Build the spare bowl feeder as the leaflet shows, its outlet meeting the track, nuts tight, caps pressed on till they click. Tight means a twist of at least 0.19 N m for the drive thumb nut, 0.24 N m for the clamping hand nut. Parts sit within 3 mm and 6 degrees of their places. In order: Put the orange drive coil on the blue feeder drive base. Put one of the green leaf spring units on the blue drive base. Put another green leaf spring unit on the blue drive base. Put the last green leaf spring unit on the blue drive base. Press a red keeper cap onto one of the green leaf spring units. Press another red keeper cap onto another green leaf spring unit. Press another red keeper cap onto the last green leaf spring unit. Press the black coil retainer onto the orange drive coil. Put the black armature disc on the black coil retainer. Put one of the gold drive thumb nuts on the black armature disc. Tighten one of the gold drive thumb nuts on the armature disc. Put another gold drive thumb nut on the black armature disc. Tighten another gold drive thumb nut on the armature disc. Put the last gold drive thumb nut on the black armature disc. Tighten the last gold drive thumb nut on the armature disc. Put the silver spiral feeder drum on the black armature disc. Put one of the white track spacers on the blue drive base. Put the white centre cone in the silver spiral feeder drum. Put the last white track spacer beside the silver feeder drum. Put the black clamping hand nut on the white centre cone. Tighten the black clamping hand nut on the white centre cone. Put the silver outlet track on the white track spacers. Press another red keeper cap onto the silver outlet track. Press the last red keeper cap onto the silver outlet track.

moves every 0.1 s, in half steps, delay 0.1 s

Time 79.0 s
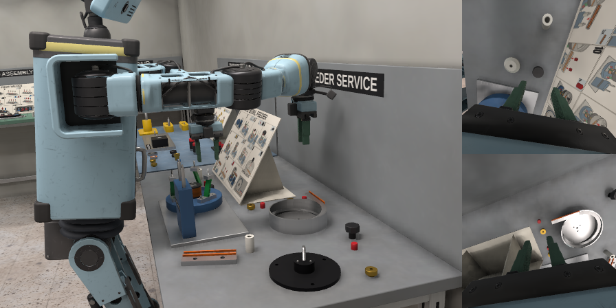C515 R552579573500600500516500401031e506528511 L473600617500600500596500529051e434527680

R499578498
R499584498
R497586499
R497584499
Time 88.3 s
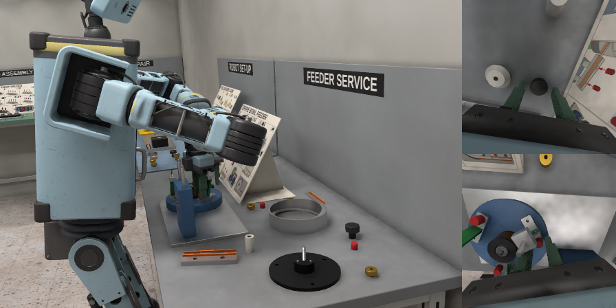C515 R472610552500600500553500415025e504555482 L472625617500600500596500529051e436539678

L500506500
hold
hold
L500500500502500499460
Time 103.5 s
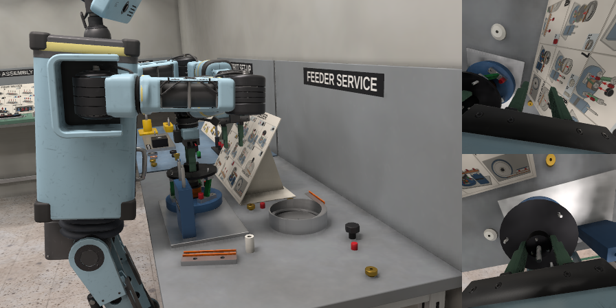C515 R465593567500600500527500404045e508532503 L497586602500600500596500529041e454522665

R502502499
hold
R500498500
R500494500
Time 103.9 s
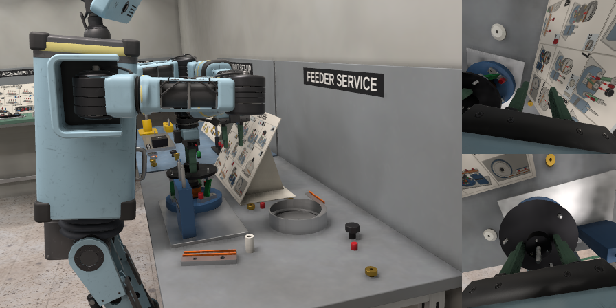C515 R465593567500600500527500404057e508532503 L497586602500600500596500529041e454522665

R500488500
R500474500
R502460499
R506448494 L502500495500494500500
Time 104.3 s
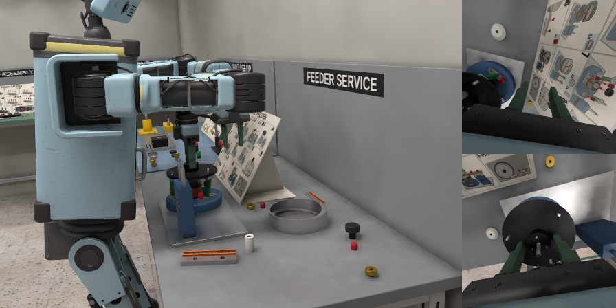C515 R465589567500600501527500404057e508531503 L497586602500600500596500529041e454522665

R510442490 L503502489500486500500
R525452475500498500500 L507506474500468500500
R541468458500496500484 L509508461500450500500
R558488438500496500500 L515510447500434500500
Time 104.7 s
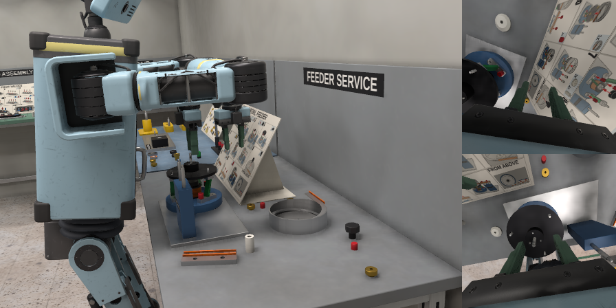C515 R469578563500600501528501404056e509524499 L498587598500600500589500545041e456523663

R571506424500494500500 L516512437500422500500
R578522416498494501500 L518516432500414500500e539506441
R580530412498494501500 L518518432500410500500
R578532413499494498500e474510387 L519524433500412500500
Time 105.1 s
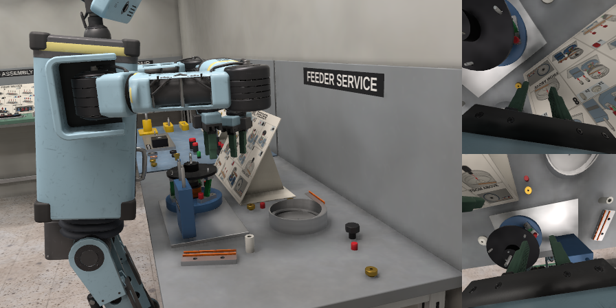C515 R484580547500600500532501405041e509525477 L502590585500600500549500587041e463525653

R578534413499494498500e469508394 L516536433500412500500
R579532415499494498500e464508406 L515550435500416500500
R579534415500494500500 L516562440500422500500
R579530415500494500500 L515570447499432498500
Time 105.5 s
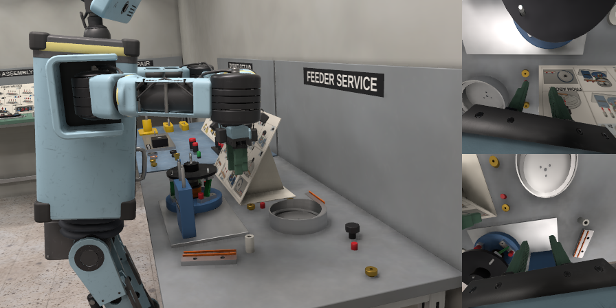C515 R501587528500600500536500407041e503528454 L505599571499600500488500599041e470530639

R578532413499494498500 L512576455499442498500
R581532414499494498500 L508568468500458500500
R579532415500492500500 L505554479500472500500
R579532415500492500500 L503536489499484498500
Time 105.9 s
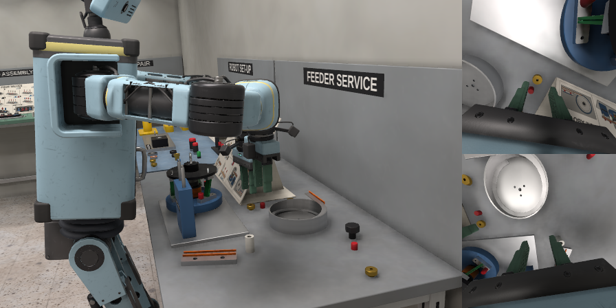C515 R519594510500600500540500408041e495530439 L508613562499600500452499588041e472540628

R579532415499494498500e478500471 L502520495
R577532414499494498500 Le502496499
R578532416499494498500 L500502500500500500500
R579532415499494498500
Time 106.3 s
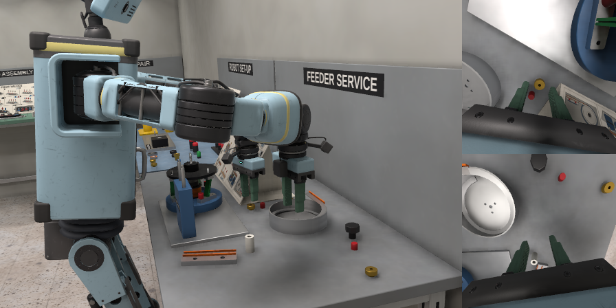C515 R536601492500600500545500411041e490531433 L508617561500600500447500585041e472543626

R579532415500494500500
R579532415500494500500
R578532416499494498500
R575532419499494498500
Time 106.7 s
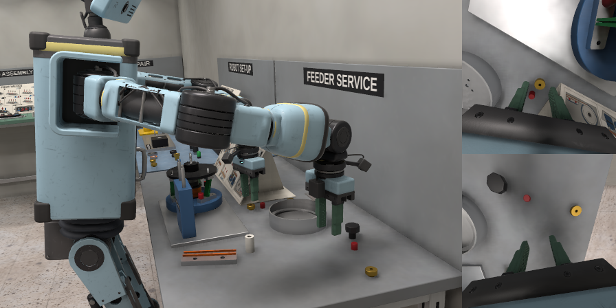C515 R553607474499600500549501413041e490534433 L508617561500600500447500585041e472542626

R572532426499494498500
R557530440499494498500
R542524460
R526518477
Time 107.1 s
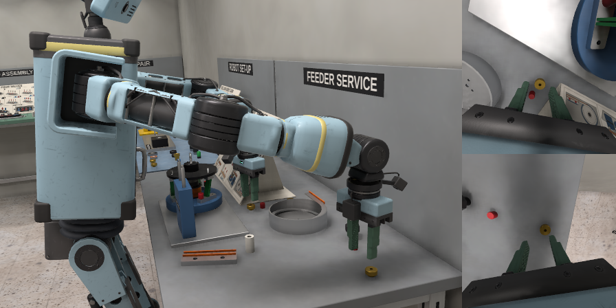C515 R567614459500600500552500415041e495538440 L508617561500600500447500585041e472542626

R513510491
R504504498
hold
hold
L501504502
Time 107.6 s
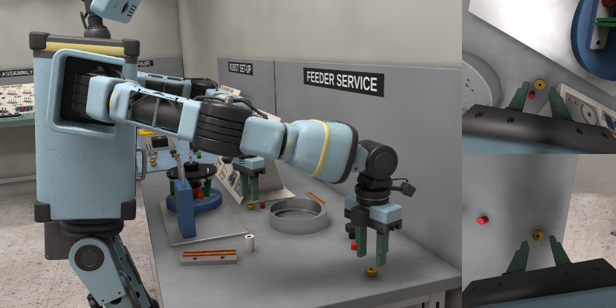C515 R570616457500600500552500415041e497540444 L508617561500600500447500585041e472542626

L502510504
L501522506
L501532506
L500532504502500499500
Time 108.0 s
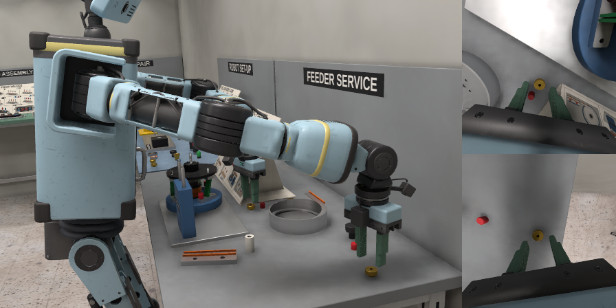C515 R570616457500600500552500415041e497540444 L508620562500600500447500585041e472544626

L501528502
L502518499
L500510500
hold
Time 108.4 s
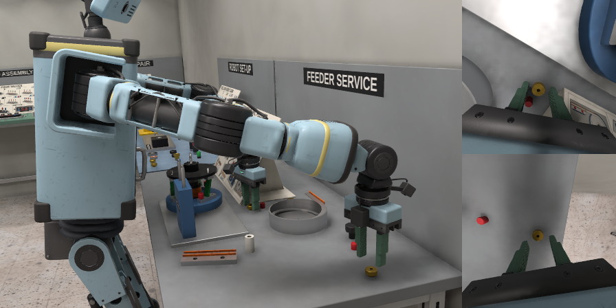C515 R570616457500600500552500415041e497540444 L508626562500600500447500585041e471547625

hold
L500500500500500500460
hold
hold
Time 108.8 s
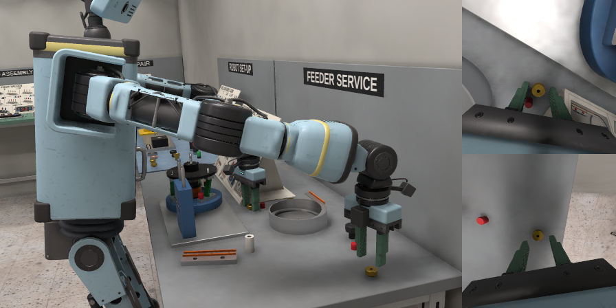C515 R570616457500600500552500415041e497540444 L508626562500600500447500585035e471547625

hold
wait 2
L500496500
L500490500
L497474499500498500500
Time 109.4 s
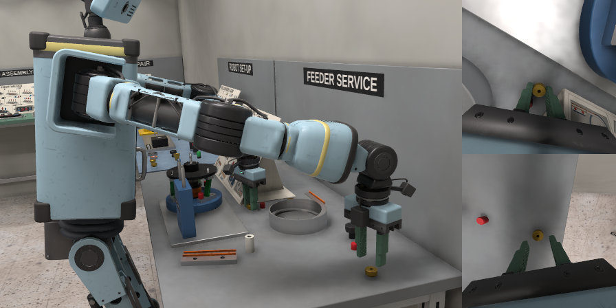C515 R570616457500600500552500415041e497540444 L508626562500600500447500585025e471547625

L492460498
L483444498500496500500
L474434498500494500500e502460521
L468426499500492500500e503454523
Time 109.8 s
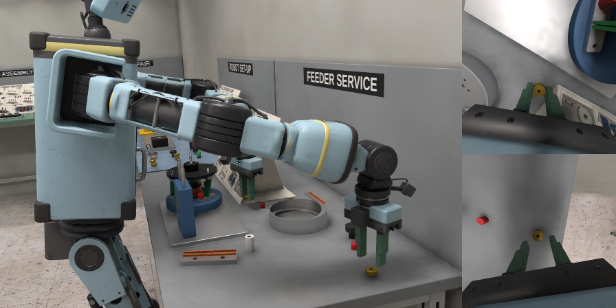C515 R570616457500600500552500415041e497540444 L506616562500600500445500584025e472543627

L462424497500490500500e502456521
L461426498501490502500e500460518
L461424496501490502500e499460516
L454426495501488502500e499462514
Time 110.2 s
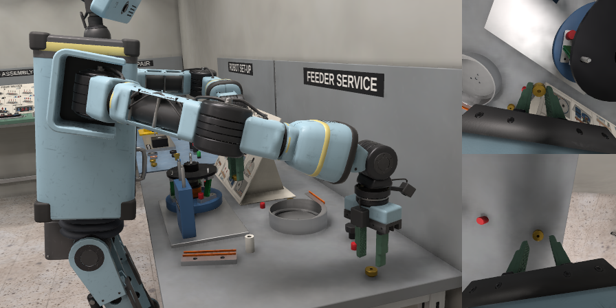C515 R570616457500600500552500415041e497540444 L498600561501600500440500580025e472534632

L448432496501488502500e498464513
L441440495500486500500e498468510
L435454493500484500500e499474507
L443470494501486502500
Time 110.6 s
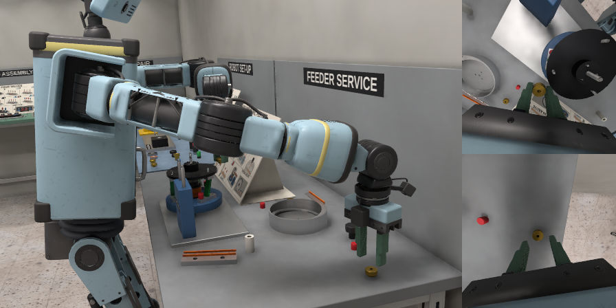C515 R570616457500600500552500415041e497540444 L486586560501600500432500573025e472526635

L457482496501488502500
L474494498
L488500499498498501500
L497502499
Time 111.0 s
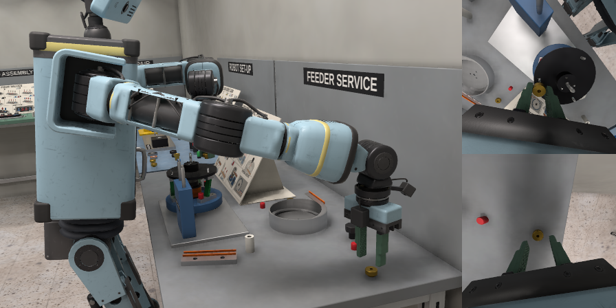C515 R570616457500600500552500415041e497540444 L478582559500600500427500568025e472524635

hold
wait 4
L500502500
L500506500
L500510500
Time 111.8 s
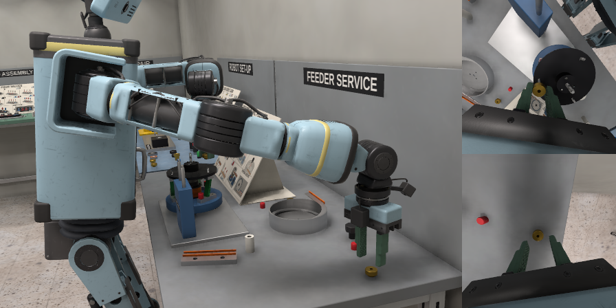C515 R570616457500600500552500415041e497540444 L478583559500600500427500568025e472524635

L500510500502500499500
L501510502
L501510502
L500512500
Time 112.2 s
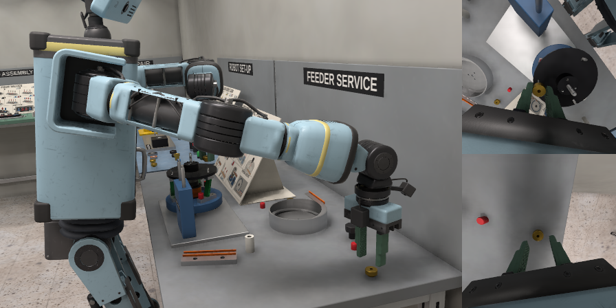C515 R570616457500600500552500415041e497540444 L478585559500600501427500568025e472525635

L500510500
L500510500
L503510501
L503510501
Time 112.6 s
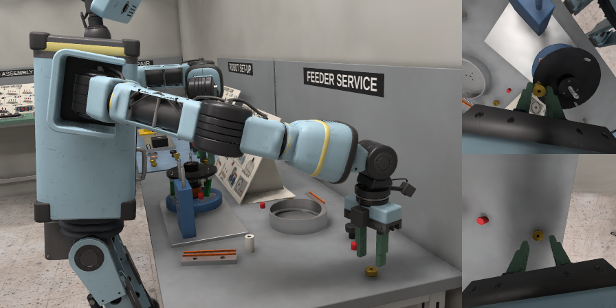C515 R570616457500600500552500415041e497540444 L478587559500600501427500568025e472526635

L500510500
L500510500
L500510500
L500510500
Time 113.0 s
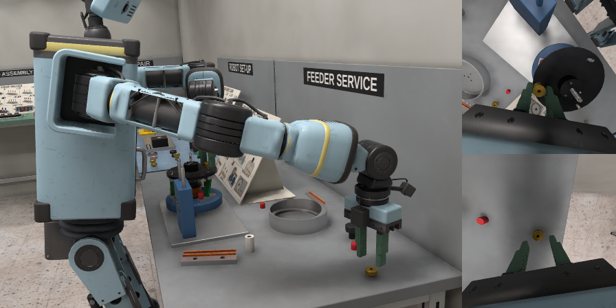C515 R570616457500600500552500415041e497540444 L478590559500600501427500568025e472528635

L500512500
L500512500
L500510500
L500506500
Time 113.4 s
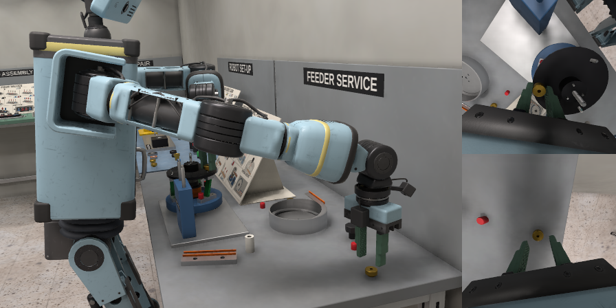C515 R570616457500600500552500415041e497540444 L478592559500600501427500568025e472529635

L500504500
hold
hold
L500502500500546500500
L500502500500592500500e501488497
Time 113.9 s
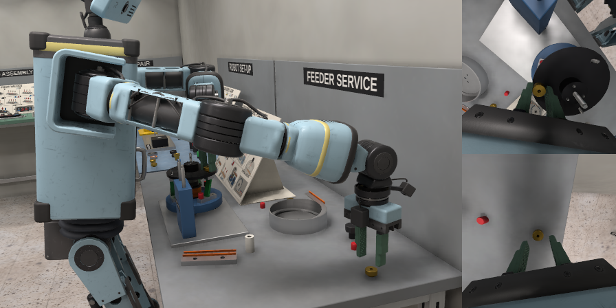C515 R570616457500600500552500415041e497540444 L478593559500600501427500568025e472530635

L500502500500612500500
L500502500500614500500
L500502500501612502500
L500502500501612502500e501490497
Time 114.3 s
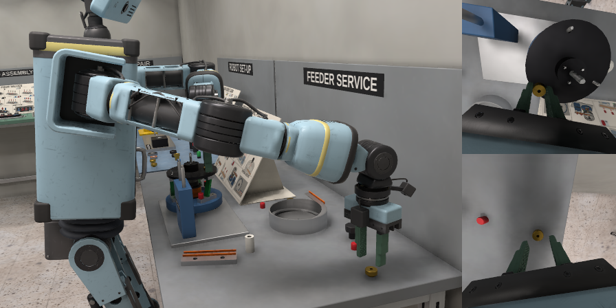C515 R570616457500600500552500415041e497540444 L478593559501600500492500600025e472528635

L500502500500614500500
L500502500500612500500
L500502500501612502500
L501502502501612502500e501490497
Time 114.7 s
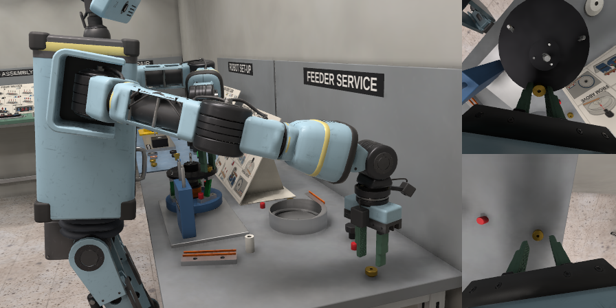C515 R570616457500600500552500415041e497540444 L478593559500600500569500573025e472526634

L501502502500612500500
L501502502500612500500
L501502502500614500500
L501502502500614500500e501492497
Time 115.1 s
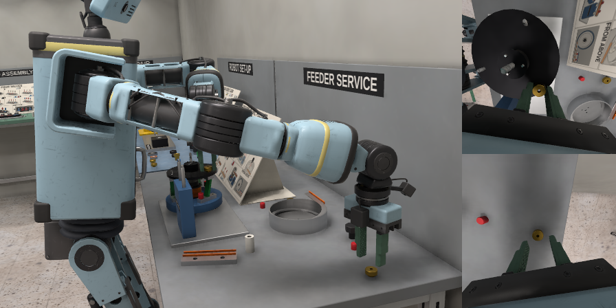C515 R570616457500600500552500415041e497540444 L478593559500600500600500498025e472525634

L501502502500612500500
L501502502500612500500
L501502502502614499500
L501502502503612501500e502492495
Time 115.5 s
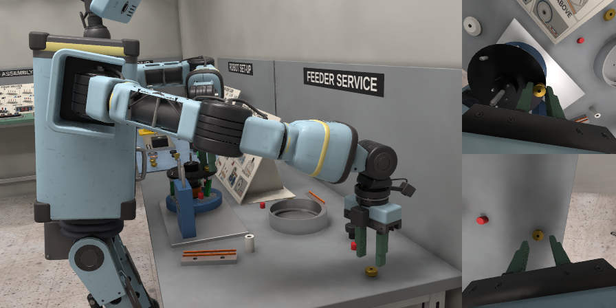C515 R570616457500600500552500415041e497540444 L478593559500600500566500425025e472524634

L503502501501612502500
L503502501501612502500
L501502502500612500500e501494497
L500502500500612500500
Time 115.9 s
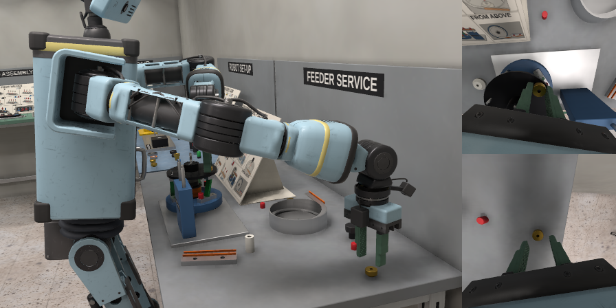C515 R570616457501600500552500415041e497540444 L478593559499600501488500401025e472523634

L500502500500614500500
L500502500500598500510
L501502502500520500500e499496498
L500502500500436500500
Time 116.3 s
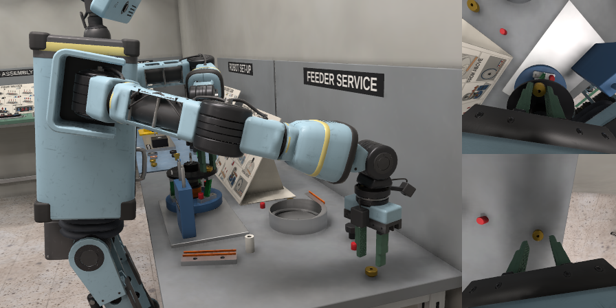C515 R570616457500600500552500415041e497540444 L478593559500600501421500439029e472523633

L502498499500396500500
L500500500500388500500
L500500500502388499500e502500499
L499500498502388499500
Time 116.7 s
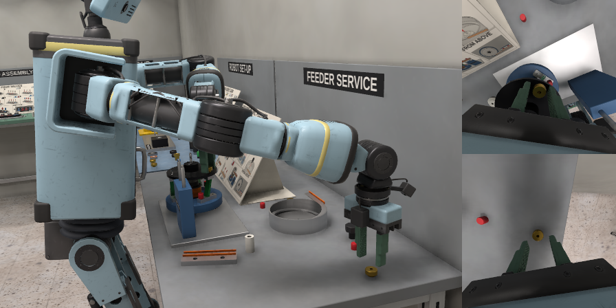C515 R570616457500600500552500415041e497540444 L478593559500600501471500404035e472523634

L499500498499388498500
L500498500499386498500
L501500502500388500500e500502500
L500502500500388500500
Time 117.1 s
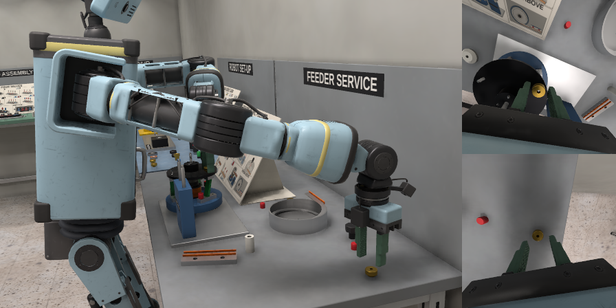C515 R570616457500600500552500415041e497540444 L478593559500600500552500414035e472524634

L500500500502388499500
L500500500502388499500
L500500500500388500500e500502500
L500500500499388498500
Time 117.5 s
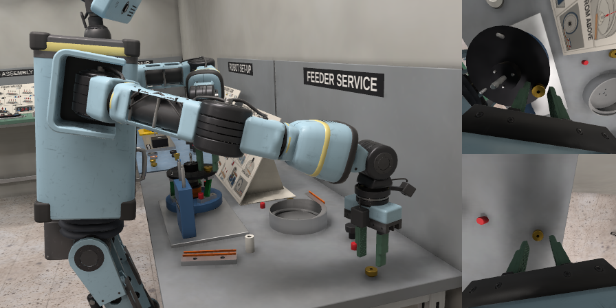C515 R570616457500600500552500415041e497540444 L478593559500600501598500481035e472525634

L500500500499388498500
L499500498500388500500
L500500500500386500500e500504500
L500500500500388500500
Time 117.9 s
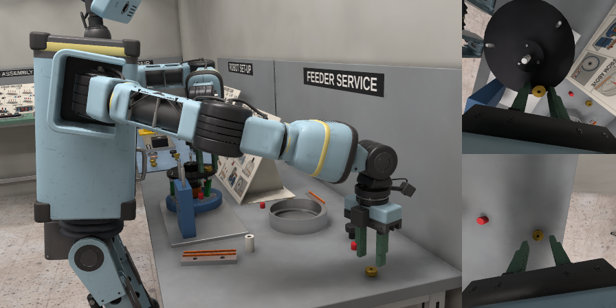C515 R570616457500600500552500415041e497540444 L478593559500600500580499560035e472526634

L500500500500388500500
L500500500500388500500
L500500500499388498500e498504501
L500500500501386497500
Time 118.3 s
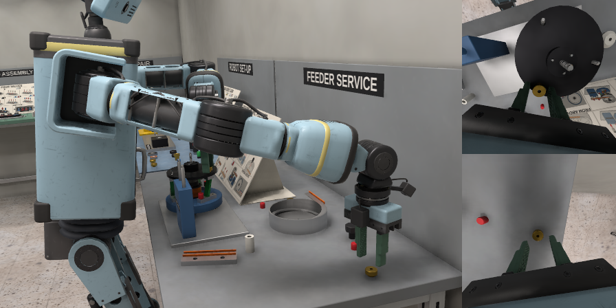C515 R570616457500600500552500415041e497540444 L478593559500600501510499599035e472528634

L501500502500388500500
L500502500500388500500
L500500500500388500500e500506500
L500500500500404500465
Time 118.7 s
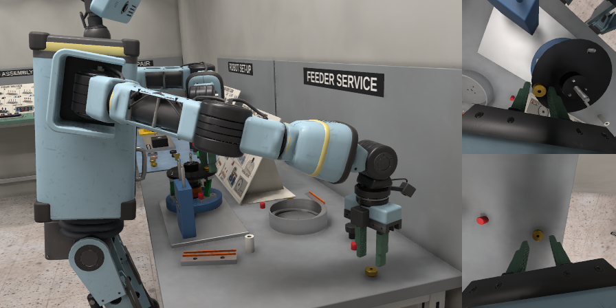C515 R570616457500600500552500415041e497540444 L478593559500600501432499574035e472530634

L500500500500480500500
L500500500500562500500
L500500500500606500500
L500500500500614500500e502486499
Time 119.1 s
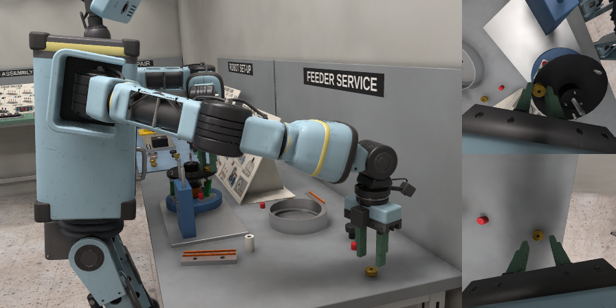C515 R570616457500600500552500415041e497540444 L478593559500600501421499561025e472530634

L500500500500612500500
L500500500500612500500
L500500500501612502500
L500500500501612502500e501488497
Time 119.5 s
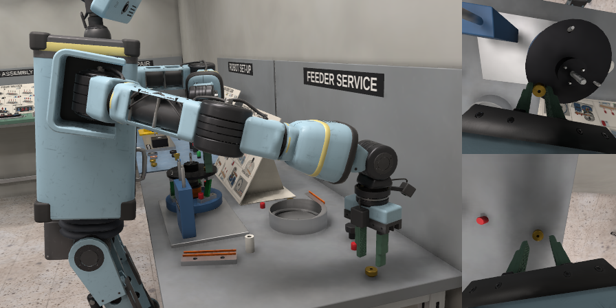C515 R570616457500600500552500415041e497540444 L478593559501600500492500600025e472528635

L500500500501612502500
L500500500500614500500
L500500500500614500500
L501500502500612500500e501488497
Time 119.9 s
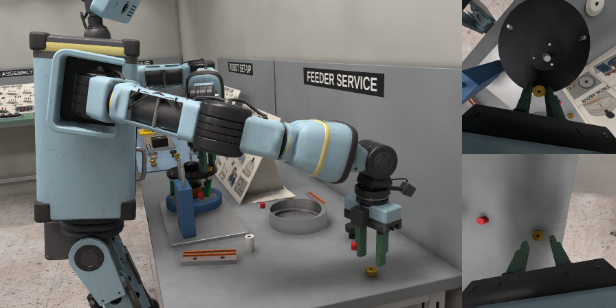C515 R570616457500600500552500415041e497540444 L478593559500600500569500573025e472527634

L501500502500612500500
L501500502500612500500
L501500502502612499500
L501500502502614499500e500490496
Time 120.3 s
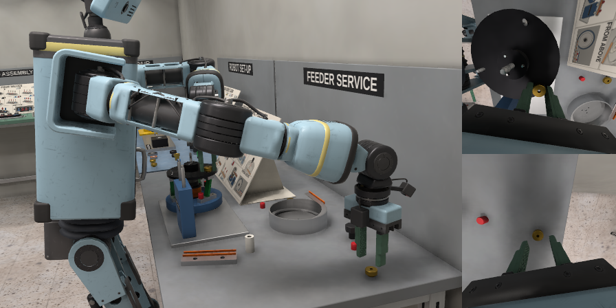C515 R570616457500600500552500415041e497540444 L478593559500600500600500498025e472525634

L501502502500614500500
L500502500501612502500
L500502500501612502500
L500502500500612500500e501492497
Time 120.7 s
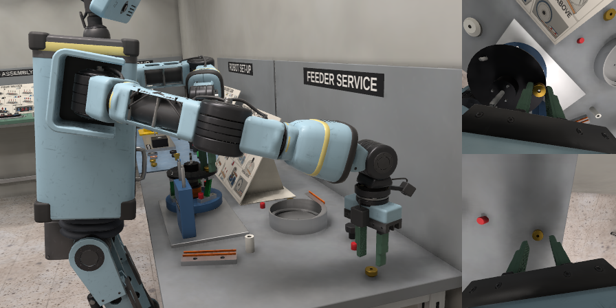C515 R570616457500600500552500415041e497540444 L478593559500600500566500424025e472524634

L501502502500612500500
L501502502500614500500
L501502502501612502500
L500502500501612502500e503494496
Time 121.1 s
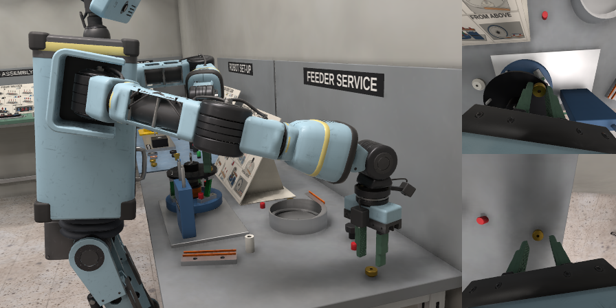C515 R570616457500600500552500415041e497540444 L478593559500600500488500401025e472523634

L502502499500614500500
L502502499500606500500
L500502500500566500500
L500502500500524500500
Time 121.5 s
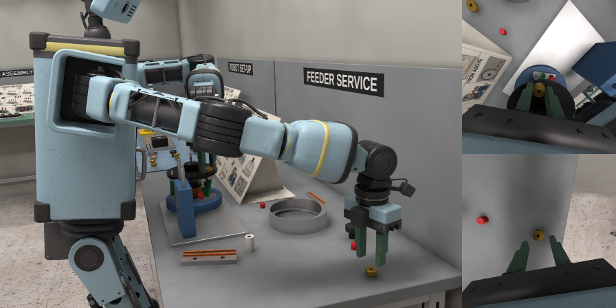C515 R570616457500600500552500415041e497540444 L478593559500600501420500441025e472522633

hold
hold
L500502500500454500510
L500502500500406500500e500498500
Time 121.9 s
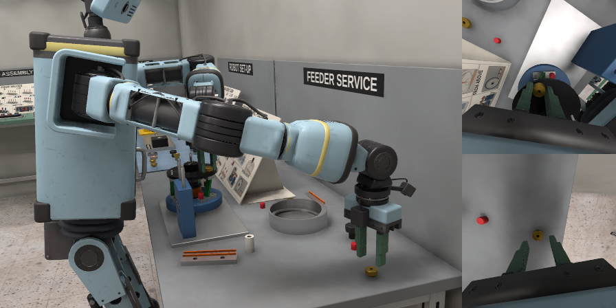C515 R570616457500600500552500415041e497540444 L478593559500600501414500450025e472522633

L502500499500386500500
L502498499502386499500
L498500501502388499500
L499500498499388498500
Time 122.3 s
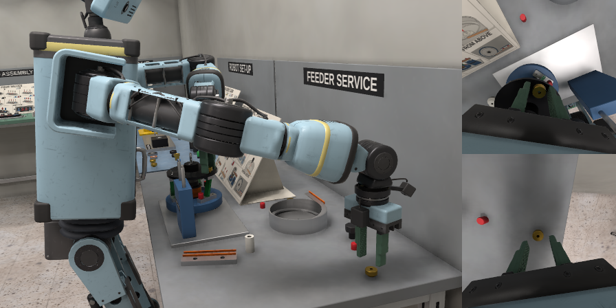C515 R570616457500600500552500415041e497540444 L478593559499600501471501404035e472523633

L500500500499388498500e498500501
L500500500500388500500
L500500500500388500500
L500502500500388500500
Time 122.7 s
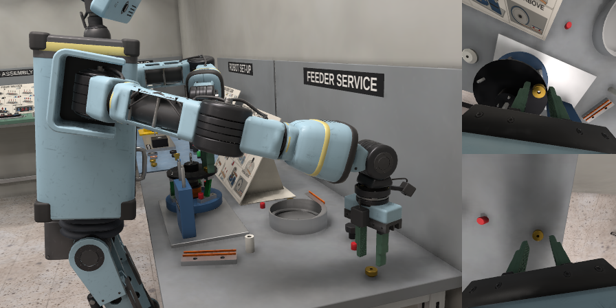C515 R570615457501600500552500415041e497540444 L478593559500600500552500414035e472523634

L500500500502388499500e502502499
L500500500502388499500
L500500500500388500500
L500500500499388498500
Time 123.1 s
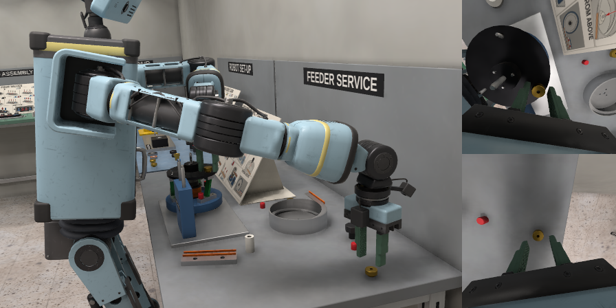C515 R570616457500600500552500415041e497540444 L478593559500600501598500481035e472525634

L500500500499386498500e500502500
L500500500500388500500
L500500500500388500500
L500500500500386500500
